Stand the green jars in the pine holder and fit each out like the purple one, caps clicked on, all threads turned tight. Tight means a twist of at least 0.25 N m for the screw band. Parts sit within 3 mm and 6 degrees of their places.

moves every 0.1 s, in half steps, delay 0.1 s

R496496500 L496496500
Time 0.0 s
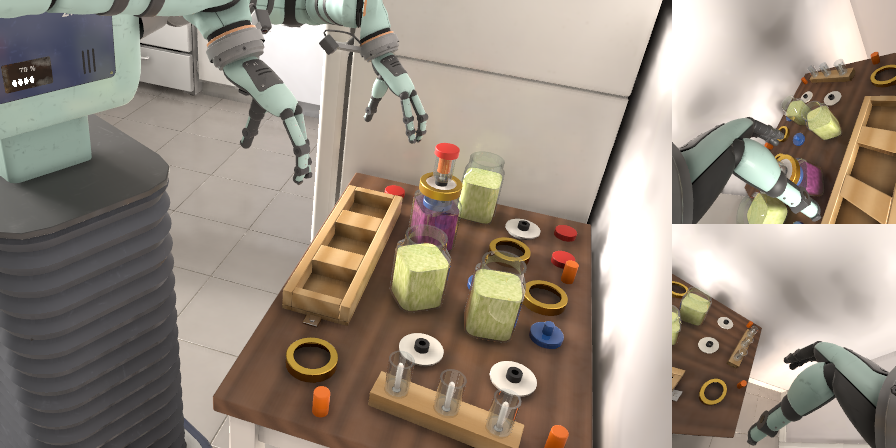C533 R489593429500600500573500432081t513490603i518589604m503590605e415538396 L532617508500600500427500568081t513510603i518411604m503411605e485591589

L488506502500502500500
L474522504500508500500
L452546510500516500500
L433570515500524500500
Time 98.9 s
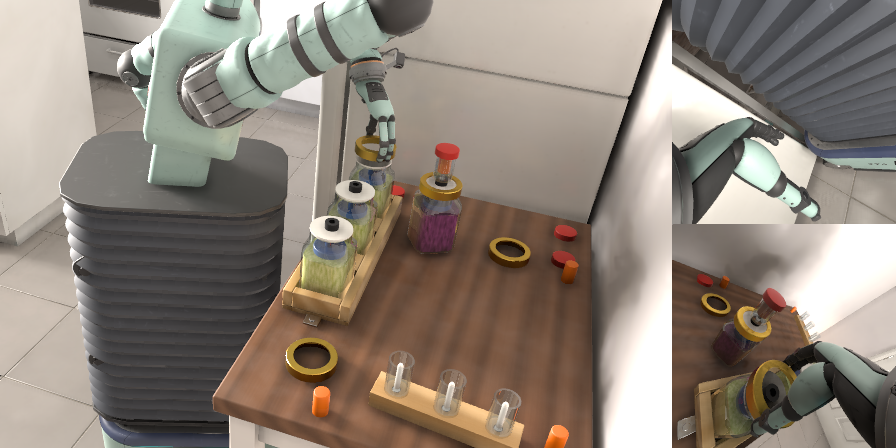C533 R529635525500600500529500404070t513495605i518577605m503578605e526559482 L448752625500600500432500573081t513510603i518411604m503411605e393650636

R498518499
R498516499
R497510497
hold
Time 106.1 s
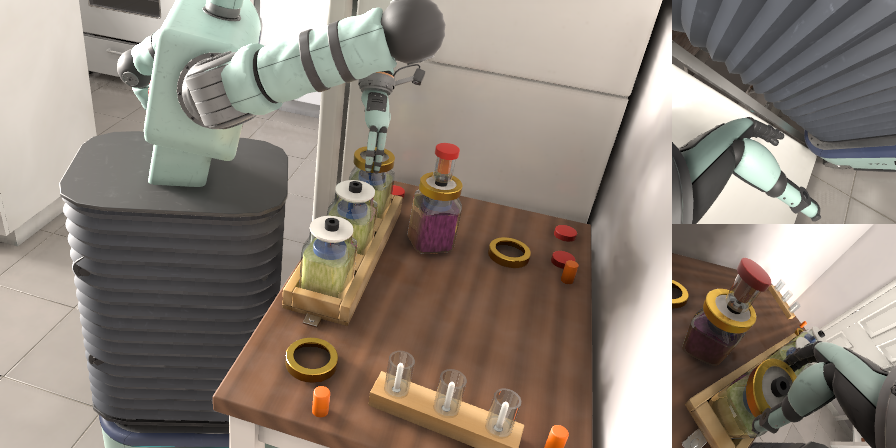C533 R529640525500600500481500402070t512498605i518580606m503581605e531568483 L448752625500600500432500573081t513510603i518411604m503411605e392650636

R499500497501598498500
R499498497501598498500
R499500497500596500500
R498500499500596500500
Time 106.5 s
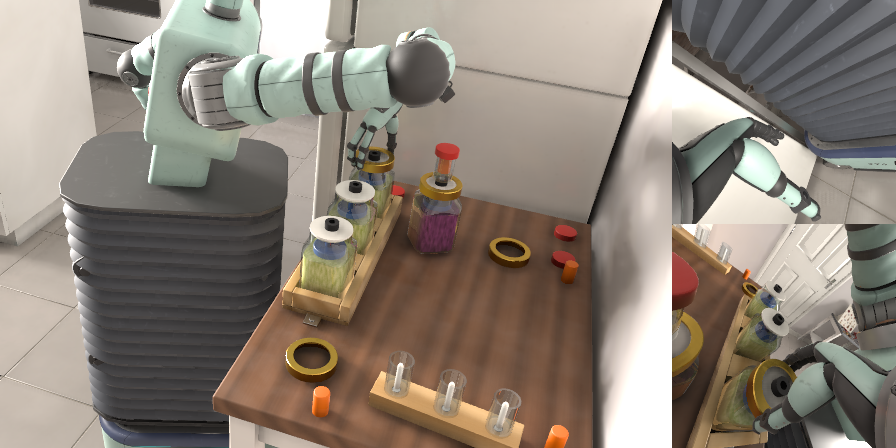C533 R529640525500600500419500442070t512498605i518580606m503581605e534580474 L448752625500600500432500573081t513510603i518411604m503411605e392650636

R498500499501598498500
R499500497503598499500
R499498497503598499500
R498500499501598498500
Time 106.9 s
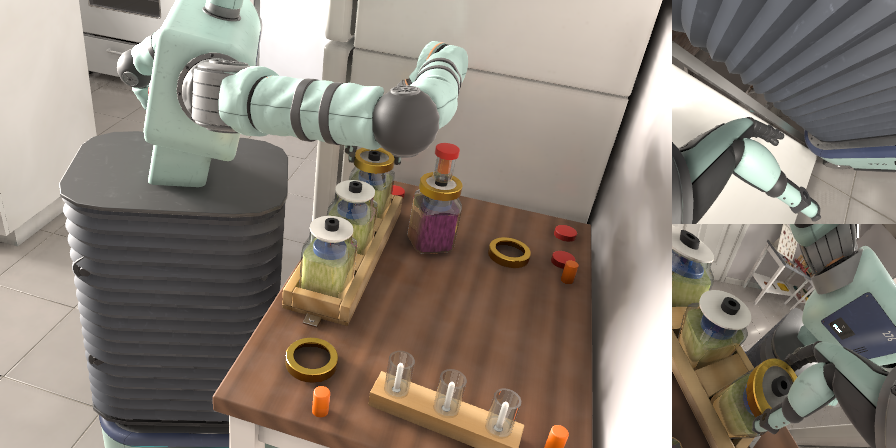C533 R529641525500600500401500513070t512498605i518580606m503581605e530592459 L448752625500600500432500573081t513510603i518411604m503411605e392650636

R498500499500598500500
R499498497501596498500
R498498499501584498500t503511501i499490501
R498500499503566499500
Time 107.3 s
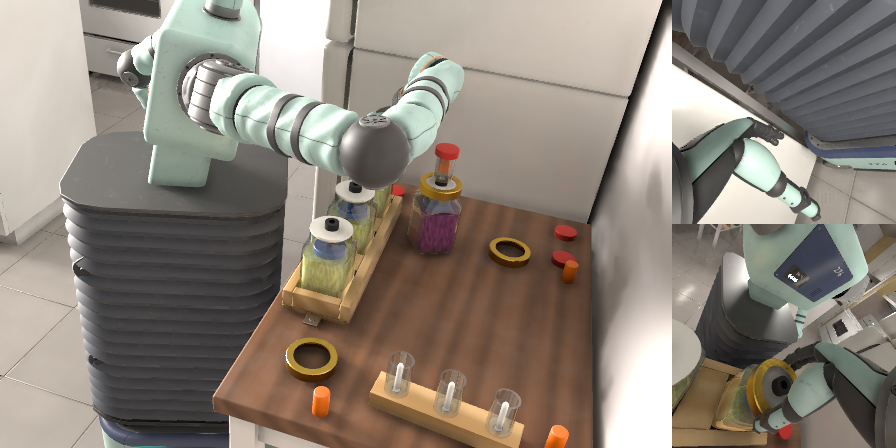C533 R528641525500600499435500576070t512498605i518580606m503581605e520597444 L448752625500600500432500573081t513510603i518411604m503411605e392650636

R498498499503538499500
R498498499501512498500
hold
hold
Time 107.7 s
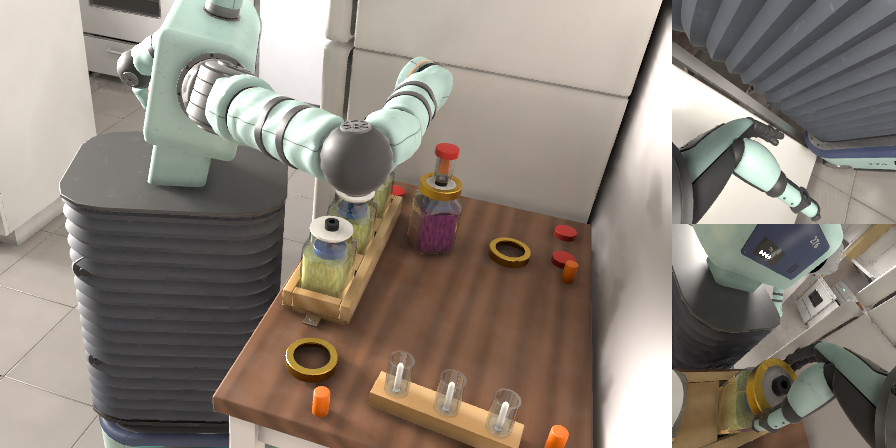C533 R528641525499600500455500590070t513498605i518580606m503581605e514597439 L448752625500600500432500573081t513510603i518411604m503411605e392650636

Rt500508501i499493501m500496500
R499500497t500503500i500498500m500499500
Rt500499500i500501500m500501500
R498498499i500501500m500501500
Rt500498500i500501500m500502500
R498496499500494500500t500498500i500502500m500502500
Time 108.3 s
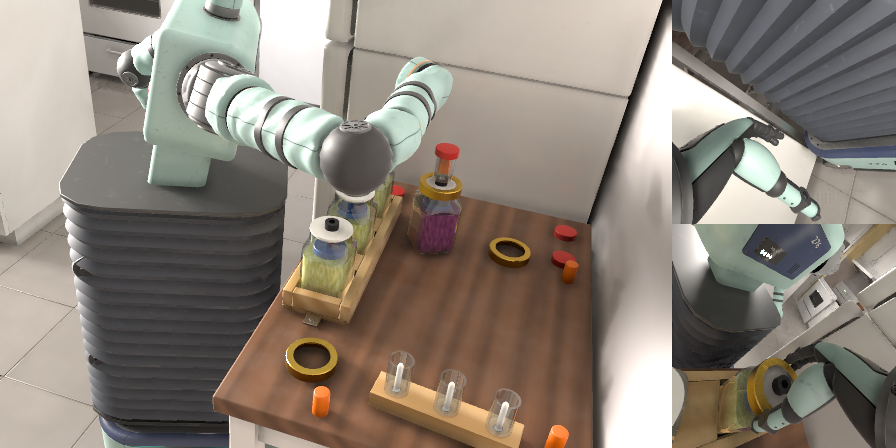C533 R529641525500600500455500589072t513497605i518582605m503582605e514597439 L448752625500600500432500573081t513510603i518411604m503411605e392650636

R498490499500470500500t500495499i500505499m500506500
R498482499501442498500t500494499i500506499m500506500
R500480500499418497500i500504499
R500482500498402499500
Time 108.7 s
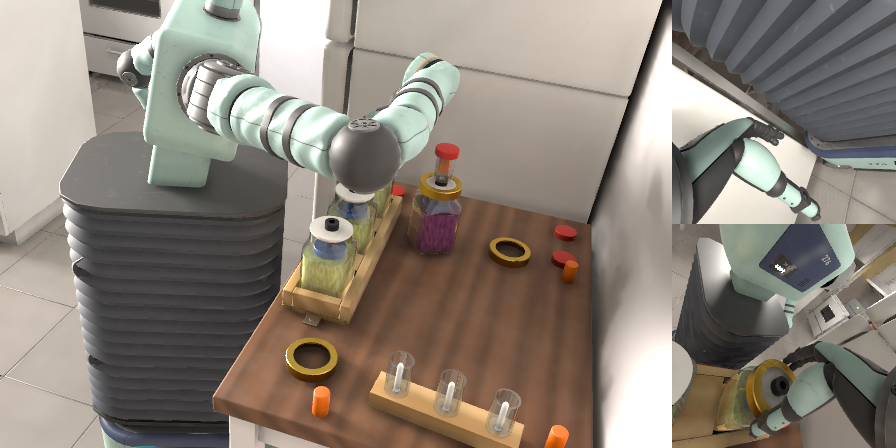C533 R528639524500600500436500576081t513493604i518588604m503587605e518597442 L448752625500600500432500573081t513510603i518411604m503411605e392650636

R499486502499396502500t499499500e555474575
R499492502500394500500e548464578
R497496501499394497500e539458579
R497498501499394497500
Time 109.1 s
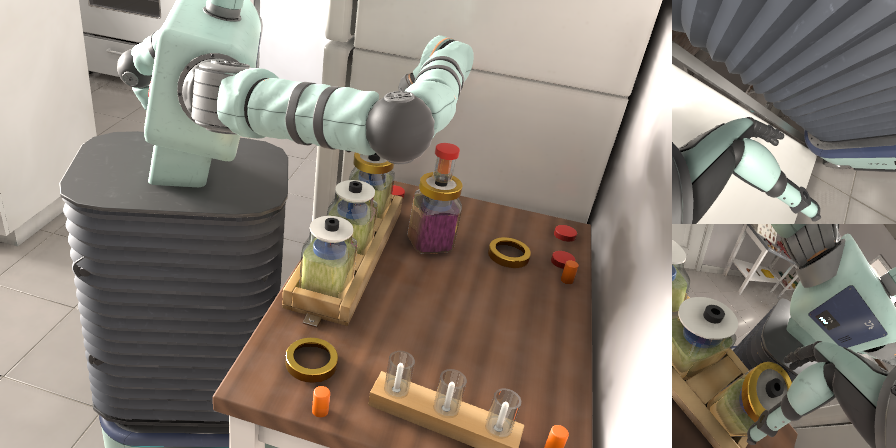C533 R529637525500600501400500509081t513490603i518589604m503589605e529592457 L448752625500600500432500573081t513510603i518411604m503411605e392650636

R497498501498394499500
R498498499498394499500
R498496499500394500500
R498496499500394500500
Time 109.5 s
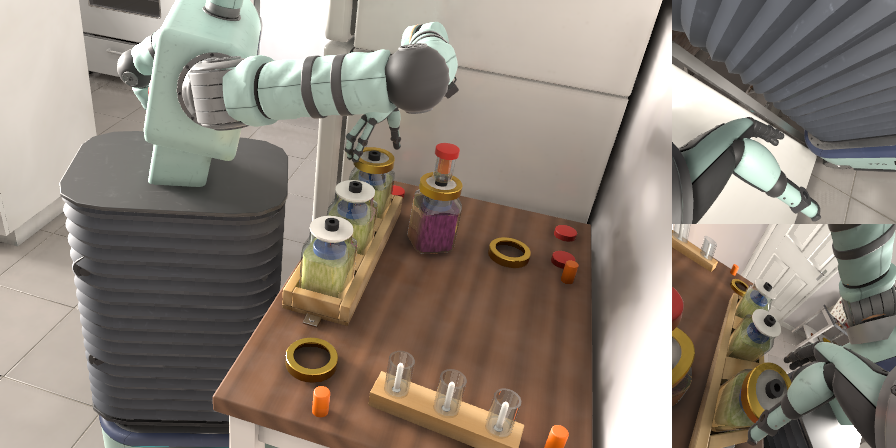C533 R529637525500600500425500434081t513490603i518589604m503589605e533580473 L448752625500600500432500573081t513510603i518411604m503411605e392650636

R498500499500394500500
R498506499500396500500
R498514499500410500500
R496518498500430500500
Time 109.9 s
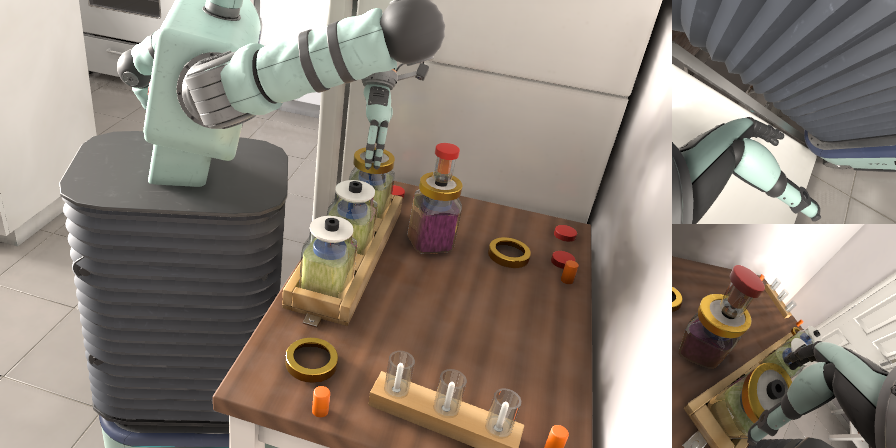C533 R529638525500600500496500400081t513490603i518589604m503589605e531567482 L448752625500600500432500573081t513510603i518411604m503411605e392650636

R496512498502462501500
R498502499502488501500
hold
R498498499
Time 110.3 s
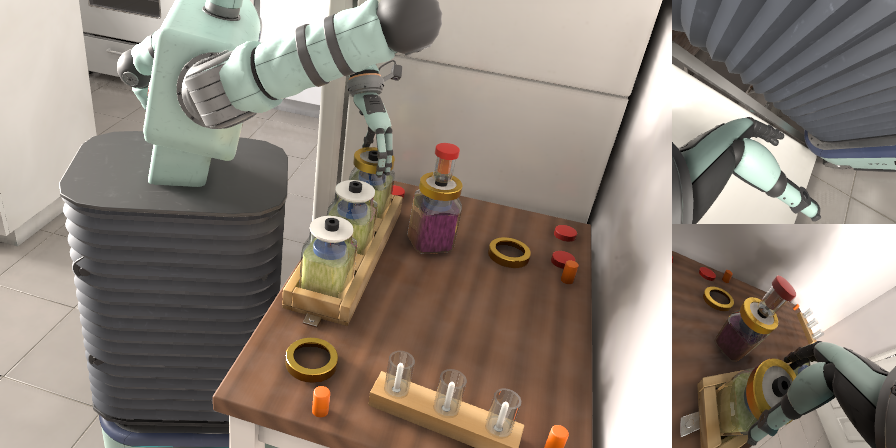C533 R529641525500600500530500405081t513490603i518589604m503589605e530565483 L448752625500600500432500573081t513510603i518411604m503411605e392650636

Rt500504501i500493501m500497500
Rt500506501i500491501m500495500
R498500499i500491501
R498498499i500493500m500495500
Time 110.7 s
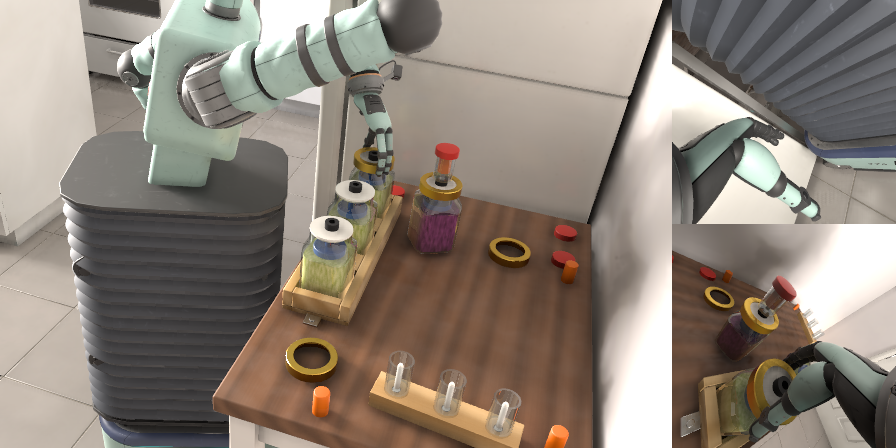C533 R529641525500600500529500404078t513493604i518582605m503586605e530565483 L448752625500600500432500573081t513510603i518411604m503411605e392650636

Rt500498500i500499500m500495500
Rm500495500
Rm500495500
Rt500500501i500496501m501500500
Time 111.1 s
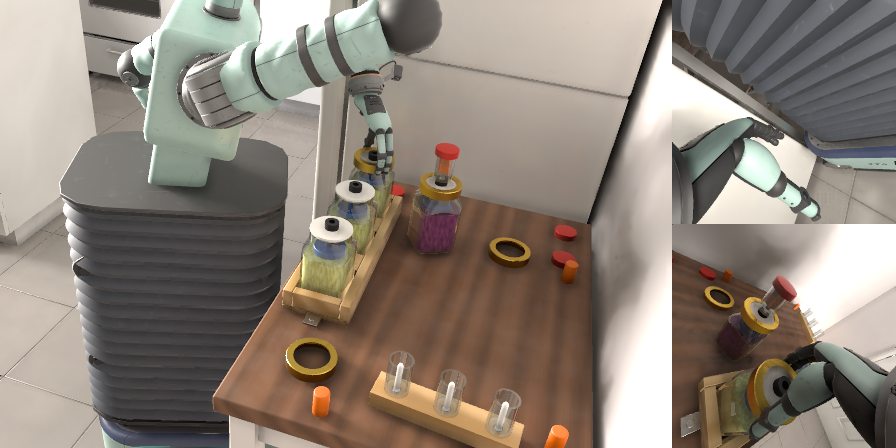C533 R529641525500600500529500404076t513493604i518582605m503581605e530565483 L448752625500600500432500573081t513510603i518411604m503411605e392650636

R498496499500504500500t500508502i499491501m500498500
R498496499500528500500t500516503i499487501m500495500
R498498499500556500500t500520503i499485501m500493500
R498498499500578500500
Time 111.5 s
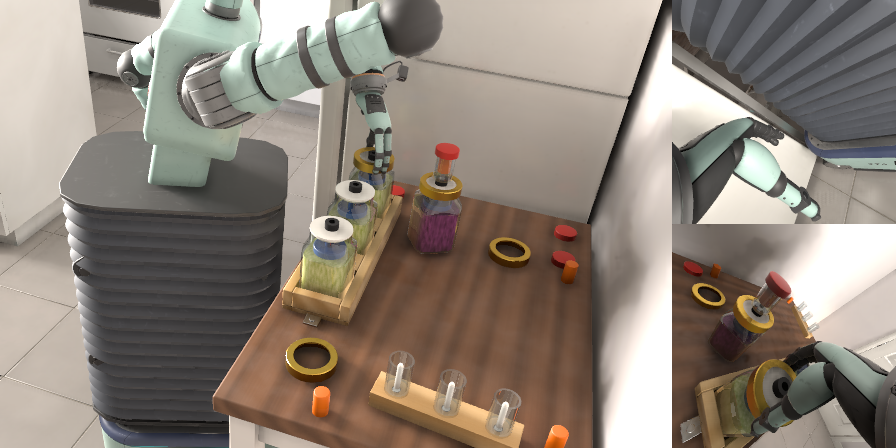C533 R529641525500600500514501401071t512496605i518579605m503580605e530566483 L448752625500600500432500573081t513510603i518411604m503411605e392650636

R496498498498592499500t501518502i499483500m500492500
R496500498498598499500t501517502
R498500499500598500500
R498500499500598500500
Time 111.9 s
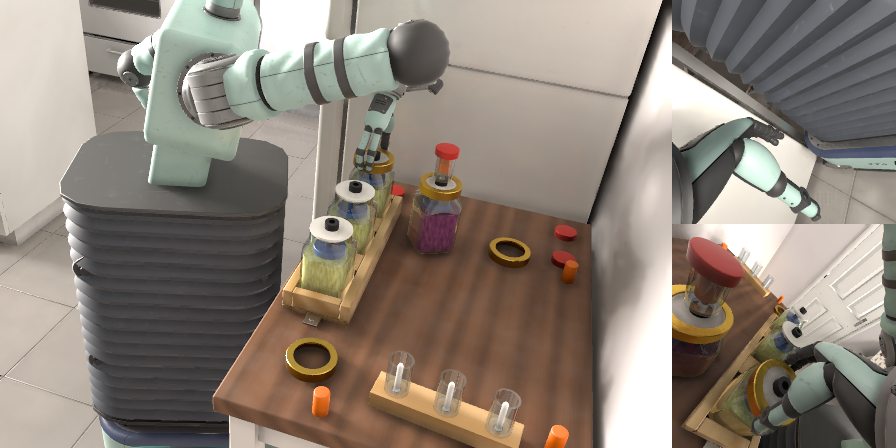C533 R529641525500600500447500415070t513497605i518579605m503580605e534575479 L448752625500600500432500573081t513510603i518411604m503411605e392650636

R498500499500598500500
R498500499500600500500
R498500499500600500500
R498500499500598500500
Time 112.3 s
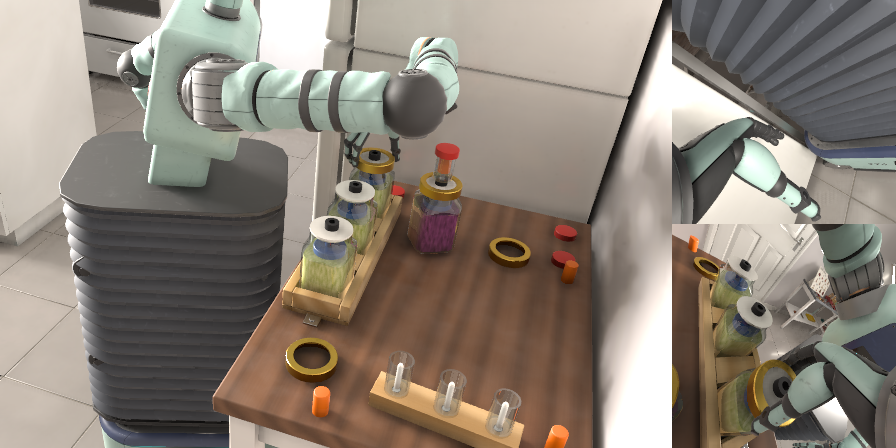C533 R529641525500600500403500476070t512497605i518579605m503579605e533589466 L448752625500600500432500573081t513510603i518411604m503411605e392650636

R498500499501596498500
R500500500501584498500
R500498500502568501500
R501498503502540501500t507517503i497485500
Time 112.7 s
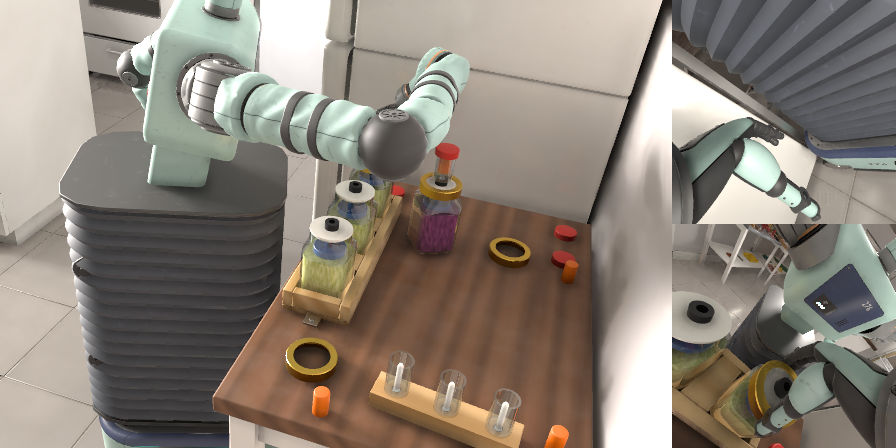C533 R528641524500600499409500541069t508497605i521578605m504580605e526598452 L448752625500600500432500573081t513510603i518411604m503411605e392650636

R502500505501514498500t510517503m499491500
hold
hold
R504500506501512498500
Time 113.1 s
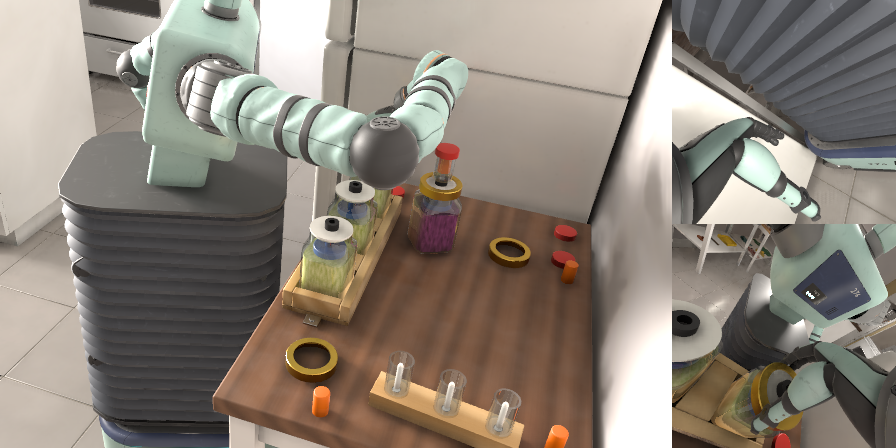C533 R528641524499600499414500551068t514497605i521576605m505580605e524599448 L448752625500600500432500573081t513510603i518411604m503411605e393650636

R504500506501522498500
R504500506501524498500
R505500509501524498500
hold
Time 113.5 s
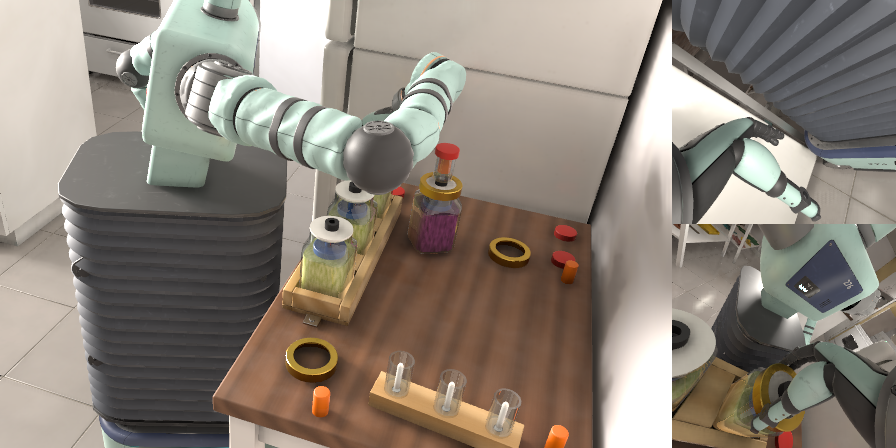C533 R527641523499600499421499561067t515498606i521574606m505580605e522599446 L448752625500600500432500573081t513510603i518411604m503411605e393650636

R508500508502508496500
Rt499515501i495489499m499490499
hold
Rt500510501i497492500m499492500
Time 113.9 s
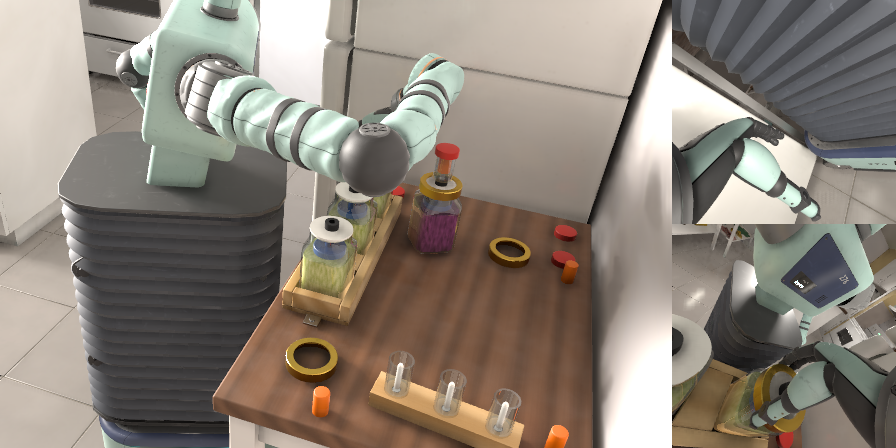C533 R527641523499600500424499565065t516500606i521574605m505580605e520600445 L448752625500600500432500573081t513510603i518411604m503411605e393650636

R510500508501498498500t500503500i499498500m500498500
R510498508499494497500t500499500i500501500m500501500
Rt500498500i500501500m500501500
Rt499498499i499501500m500502500
